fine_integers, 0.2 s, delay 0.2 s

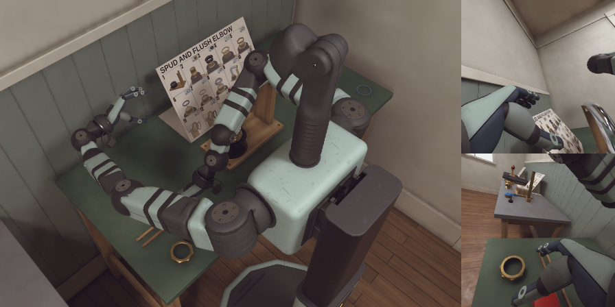R 298 164 890, -40 31 -87, 67 75 -4, 81, tips 12 -8 104, 20 85 106, 5 87 106, -8 34 56. L 600 56 1066, -32 -86 -39, -42 50 -76, 76, tips 13 5 104, 18 -84 106, 3 -83 105, -10 -83 102. Base. Camera -239 533 2013, 43 -44 -79, -72 -70 0
29783,16415,88980,-9510,-24527,-2007,8060,1248,-807,10390,2001,8521,10561,541,8679,10552,-795,3382,5564,59999,5589,106625,2793,-22396,13312,7571,1299,491,10408,1752,-8351,10579,342,-8330,10517,-1014,-8350,10226,0,0,0

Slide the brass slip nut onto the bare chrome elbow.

27494,21979,84536,-7037,-24386,-2130,8042,1238,-775,10452,2012,8735,10552,538,8665,10547,-798,3367,5613,59994,5631,106623,2792,-22397,13309,7620,1292,493,10405,1766,-8258,10522,344,-8349,10516,-1007,-8286,10220,-15,4,3
